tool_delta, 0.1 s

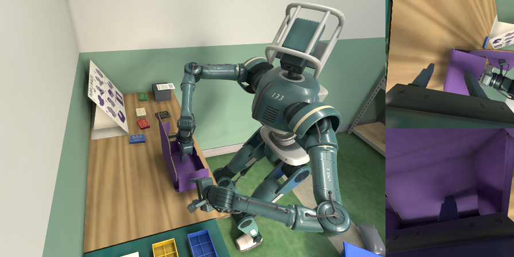R 0 817 766, -2 100 -5, -33 4 94, 0. L 50 755 538, -41 68 60, -22 -72 66, 72. Base. Camera 832, 4 63 77, 100 -6 0

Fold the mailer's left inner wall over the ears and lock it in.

R500501515500500500501 L502510515496511498508 B500500500
